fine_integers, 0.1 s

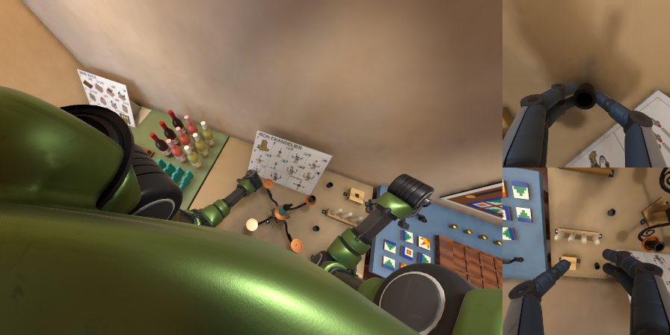R 403 -399 1142, -1 4 -100, -21 98 4, 48, tips 0 -33 145, 12 32 147, -12 32 147. L 397 148 834, -7 -4 -100, 86 50 -8, 21, tips 0 19 144, 12 -19 146, -12 -19 146. Base. Camera 89 23 1828, 39 16 -91, 38 -92 0
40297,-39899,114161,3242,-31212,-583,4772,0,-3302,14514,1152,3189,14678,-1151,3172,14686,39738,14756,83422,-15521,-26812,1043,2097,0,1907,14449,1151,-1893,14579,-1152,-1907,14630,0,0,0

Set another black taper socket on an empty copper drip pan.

40296,-39907,114161,3241,-31211,-581,4795,0,-3375,14504,1151,3179,14684,-1152,3161,14692,39785,14737,83815,-15522,-26813,1041,539,0,405,13900,1152,-761,14232,-1152,-671,14281,11,0,-1
